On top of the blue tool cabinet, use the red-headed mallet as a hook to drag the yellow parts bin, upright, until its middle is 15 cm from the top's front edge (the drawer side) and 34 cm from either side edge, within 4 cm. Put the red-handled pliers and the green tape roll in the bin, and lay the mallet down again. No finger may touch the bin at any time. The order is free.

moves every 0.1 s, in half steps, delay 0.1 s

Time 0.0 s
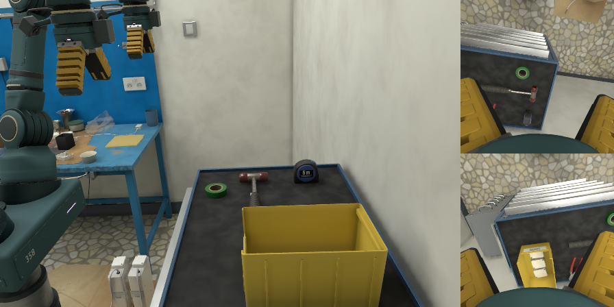C523 R439528405500600500503500600087e359486380 L443526493500600500503500600087e364486523

hold
R503502500500496500500
R508506503500492500495
R518512505500484500500
R528520507500472500493
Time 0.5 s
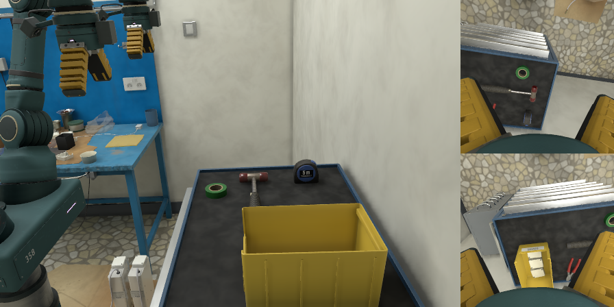C523 R441529406500600500497500600083e361486381 L443526493500600500503500600087e364486523

R535524509500466500500
R536526511500464500497
R538526512500462500500
R539526511500460500497
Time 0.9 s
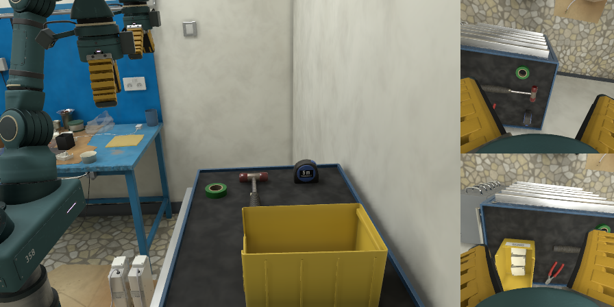C523 R449535408500600500470500595078e369487383 L443526493500600500503500600087e364486523

R539526511500462500500
R538526509500462500496
R536526511501462499500
R538524512500462497497
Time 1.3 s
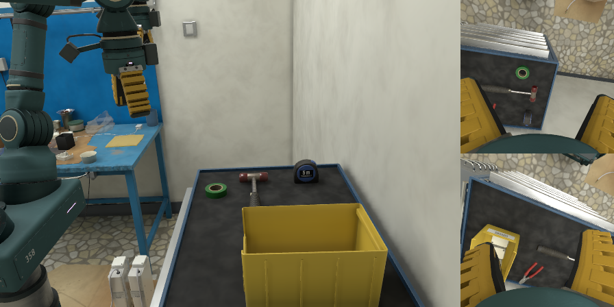C523 R457540410499600500444499583073e377489385 L443526493500600500503500600087e364486523

R536526511499462499500
R539526511500460500496
R539526511500462500500
R539526511500462500497
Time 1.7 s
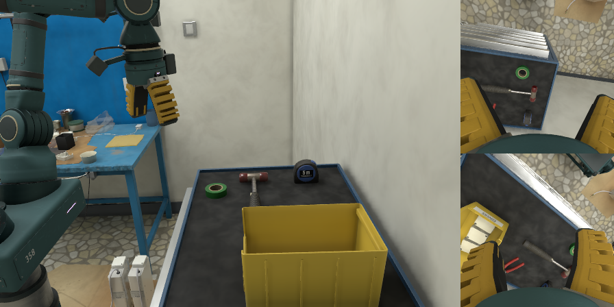C523 R465546413500600500423500563068e385492387 L443526493500600500503500600087e364486523

R536526511500462500500
R536526511501462499496
R536528511501462499500
R538526509499462499496
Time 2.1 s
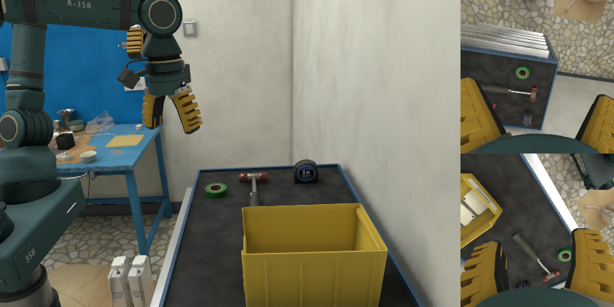C523 R473551415500600500408499539063e394496388 L443526493500600500503500600087e364486523

R539526511499462499500
R538526512500462500496
R538526512500462500500
R536526511500462500500
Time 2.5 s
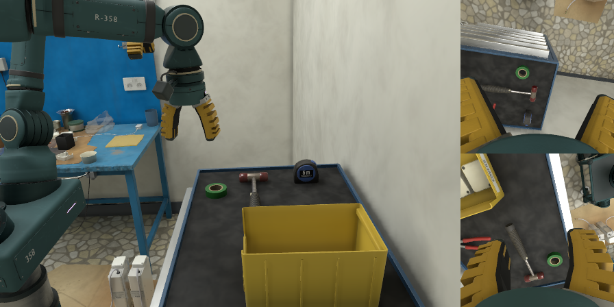C523 R482557418500600500401500511058e402501390 L443526493500600500503500600087e364486523

R538526509499464499500
R539524511499464499500
R542524514496464496500
R546522515492466491500
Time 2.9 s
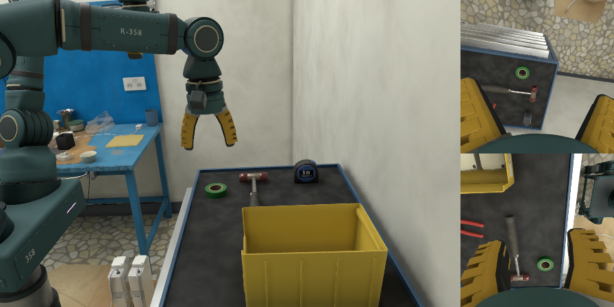C523 R490562420501600498401501483058e410508393 L443526493500600500503500600087e364486523

R549518516488470487500
R550518517484470485500
R550518517483472483500
R550518517484472482500
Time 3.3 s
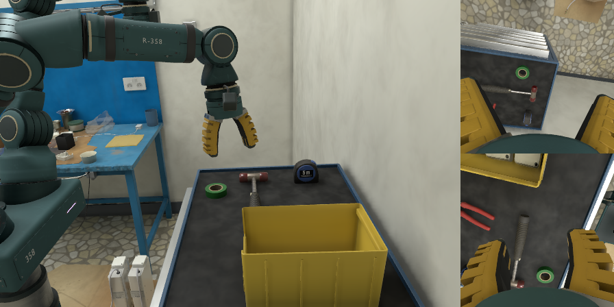C523 R502567424514598488409508459058e416513398 L443526493500600500503500600087e364486523

R552518516484470482500
R552518516483472483500
R553516517481472482500
R553516517483470481500
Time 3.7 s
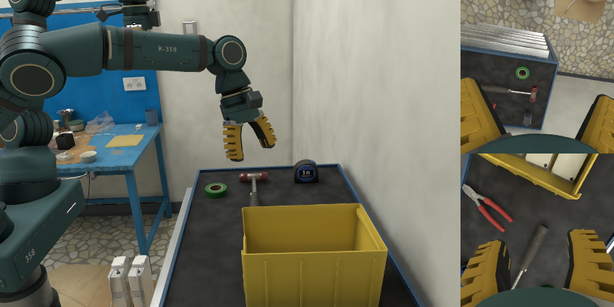C523 R512570427527594481420512442058e421518404 L443526493500600500503500600087e364486523

R551518519484470482500
R552518516483472483500
R552518516483472483500
R553518517484470482500
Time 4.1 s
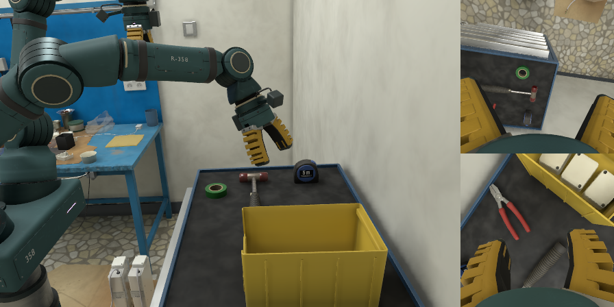C523 R523574431543588477436512424058e425523409 L443526493500600500503500600087e364486523

R551516519484470482500
R551516519484470482500
R552516516484472482500
R552518516484472482500
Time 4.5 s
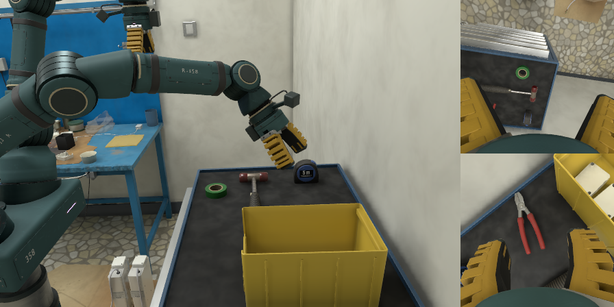C523 R534578435558579479456508411058e428530413 L443526493500600500503500600087e364486523

R552520516483470483500
R550522517483472483500
R543532512488478487500
R536548508494484490500
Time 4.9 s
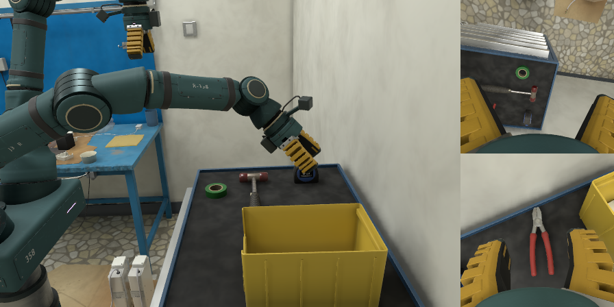C523 R545584438571569483476501403058e432539417 L443526493500600500503500600087e364486523

R530568500496490493500
R523580498
R519586497
R516580497
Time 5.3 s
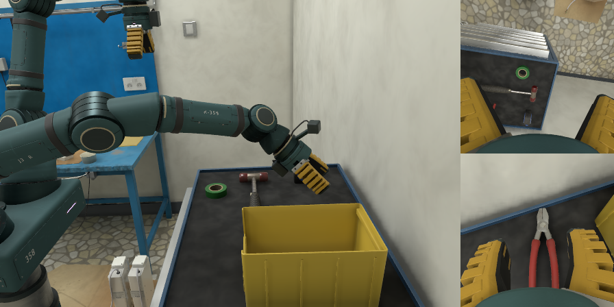C523 R550601438572567484479500402058e436551419 L443526493500600500503500600087e364486523

R513566496
R509544498
R504526499
hold
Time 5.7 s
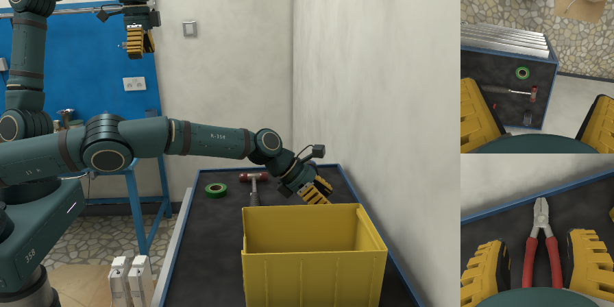C523 R552609438573567485479500402058e437561421 L443526493500600500503500600087e364486523

hold
hold
hold
R500506500500500500507
R503512500
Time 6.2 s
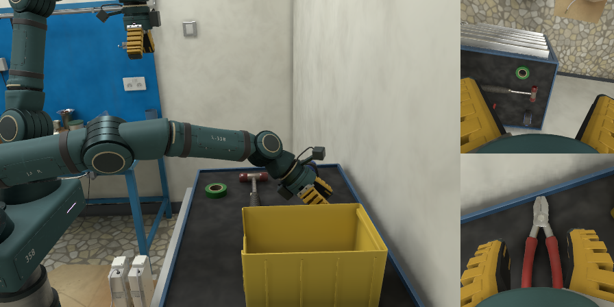C523 R552610438573567485479500402058e437561421 L443526493500600500503500600087e364486523

R503522500500502500500
R503528500
R501534501500502500500
R503530500
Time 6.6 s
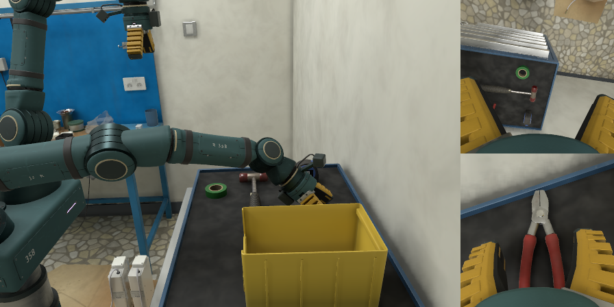C523 R552616438572567484478500402066e437567422 L443526493500600500503500600087e364486523

R500524500
R500514500
hold
hold
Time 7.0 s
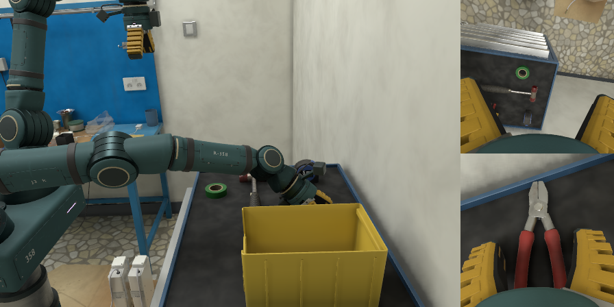C523 R552619438572567484478500403066e437570423 L443526493500600500503500600087e364486523

R500500500
R500500500500500500460
R500500500500500500460
R500500500500500500460
hold
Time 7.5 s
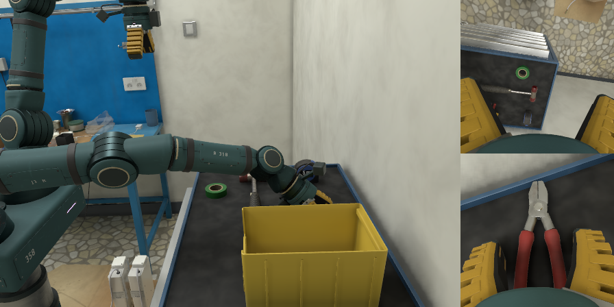C523 R552619438572567484478500403046e437570423 L443526493500600500503500600087e364486523

R500500500500500500460
R500502500500500500490
R500496500500500500490 L506506497500498500497
R500484500500500500490 L513514494500492500500
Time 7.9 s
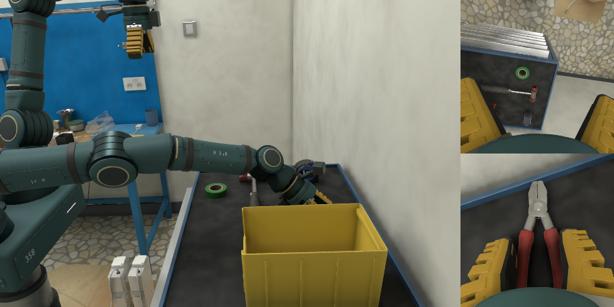C523 R552618438572567483477500403044e437569423 L443527493500600500502500600087e364486523

R499462501500500500490 L523526487500482500494
R496436501500500500490 L535540479500472500500
R494422500500500500466 L544550474500468500495
R496438498 L538542480500474500500
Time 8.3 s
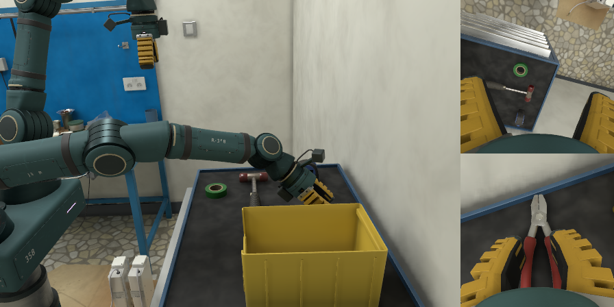C523 R552607438573567483477500403015e437559421 L450534489500600500484500599077e372486521

hold
R499496501
hold
hold
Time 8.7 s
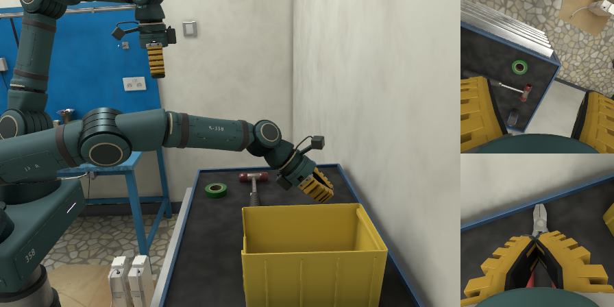C523 R551603438573567483477500403000e436557421 L452536488500600500479500598077e374487520

hold
R500504500500500500540
R499510501500500500540
R500516503500500500540
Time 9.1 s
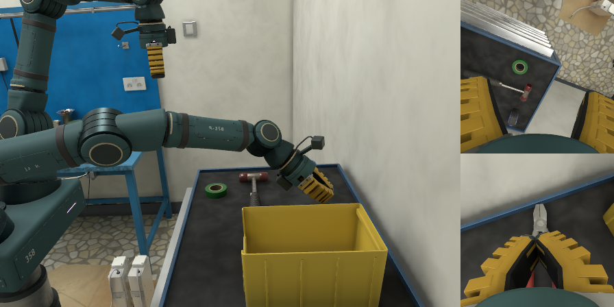C523 R551604438573567483477500403000e436557421 L452536488500600500479500598077e374487520

R501520501500500500540
R501520501500502503540
R501522501501504504540
R500522503500502503525
